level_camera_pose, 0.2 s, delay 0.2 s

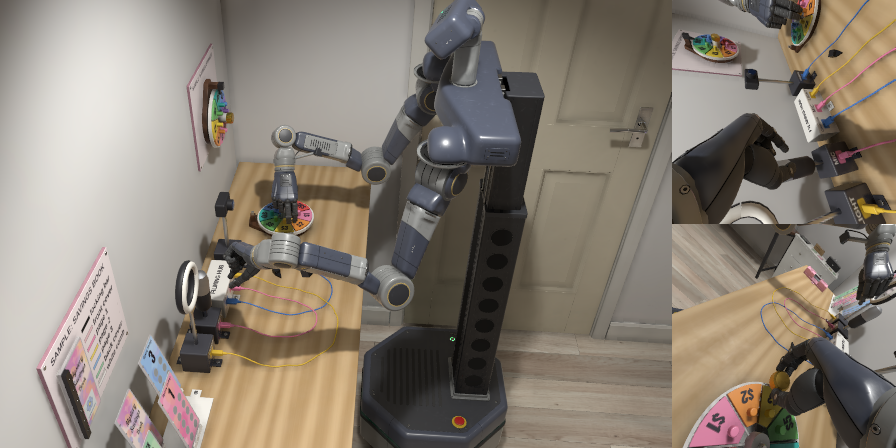R -126 1255 1643, 0 100 -1, 7 -1 -100, 24, tips 16 27 124, 23 66 125, 6 66 125, -10 42 56, -22 41 51. L -249 1156 1253, -63 77 -12, 19 0 -98, 8, tips 15 -30 124, 15 -63 126, 7 -44 74, -10 -40 66, -22 -40 59. Base. Camera 2148, 0 62 79, 100 -1 0
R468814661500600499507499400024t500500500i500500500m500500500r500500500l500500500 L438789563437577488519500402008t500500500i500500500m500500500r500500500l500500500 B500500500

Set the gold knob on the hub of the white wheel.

R462813679500600500537500407009t501517495i499492498m500493497 Lt500499500l500500499
